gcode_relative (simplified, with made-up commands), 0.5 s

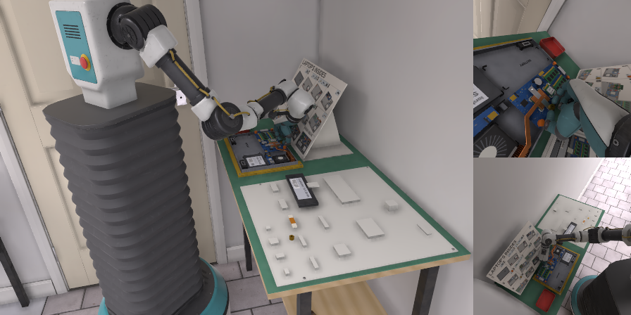R 442 -336 18, 2 2 -100, 45 89 3, 7, tips 17 31 106, 18 62 107, 7 44 74, -10 40 66, -21 39 59. Base. Camera -641 -1068 642, 66 59 -46, 64 -77 -7

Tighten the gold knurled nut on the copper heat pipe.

G91 G1 X0.7 Y2.4 Z0.1 A0.3 B-0.2 C37.4 S0.0
M100 (thumb) 1.4 6.0 -2.8
M100 (index) 0.9 -6.7 -2.1
M100 (middle) 0.0 -0.3 -2.5
M100 (ring) 0.0 0.0 -2.2
M100 (little) -0.2 0.0 -2.0
